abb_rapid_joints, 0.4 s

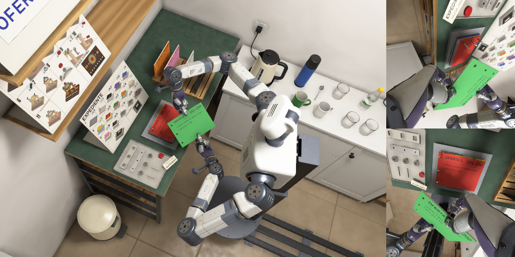R joints 67 52 -62 95 108 -103 87, 444 -195 232, -69 62 -38, 29 -25 -92, 3, tips 16 37 124, 22 56 125, 6 54 125, -11 43 56, -22 42 51. L joints 53 31 -106 131 -28 -46 -105, 354 -112 183, 42 -83 36, -23 29 93, 0, tips 16 -41 124, 21 -54 125, 6 -53 125, -10 -40 61, -21 -40 55. Torso joints 777. Camera 398 645 1703, -1 -46 -89, -98 -17 10
T_ROB_R: MoveAbsJ [67.3,52.1,-62.3,95.5,108.0,-103.5,87.4], vmax, fine, tool0;
T_ROB_R: g_MoveTo 3.2;
T_ROB_R: Set_thumb [16.0,37.1,123.8];
T_ROB_R: Set_index [22.0,56.3,125.5];
T_ROB_R: Set_middle [5.8,54.3,124.7];
T_ROB_R: Set_ring [-10.6,42.8,55.7];
T_ROB_R: Set_little [-22.2,41.6,51.1];
T_ROB_L: MoveAbsJ [53.2,30.9,-106.1,130.6,-28.0,-46.3,-104.8], vmax, fine, tool0;
T_ROB_L: g_MoveTo 0.0;
T_ROB_L: Set_thumb [16.2,-40.5,123.6];
T_ROB_L: Set_index [21.2,-54.4,125.2];
T_ROB_L: Set_middle [6.5,-53.0,124.7];
T_ROB_L: Set_ring [-9.6,-40.2,61.2];
T_ROB_L: Set_little [-20.6,-39.8,54.9];
Set_torso [777.4];

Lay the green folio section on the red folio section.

T_ROB_R: MoveAbsJ [67.4,52.2,-62.2,95.3,108.1,-103.7,87.2], vmax, fine, tool0;
T_ROB_R: g_MoveTo 7.9;
T_ROB_R: Set_thumb [14.6,35.2,123.8];
T_ROB_R: Set_index [22.2,58.3,125.6];
T_ROB_R: Set_middle [6.1,58.0,124.8];
T_ROB_R: Set_ring [-10.8,43.0,55.3];
T_ROB_R: Set_little [-21.7,41.6,51.3];
T_ROB_L: Set_thumb [22.1,-80.6,98.2];
T_ROB_L: Set_index [19.0,-32.0,113.0];
T_ROB_L: Set_middle [4.2,-33.0,111.9];
T_ROB_L: Set_ring [-9.6,-40.2,58.2];
T_ROB_L: Set_little [-20.7,-39.2,53.7];
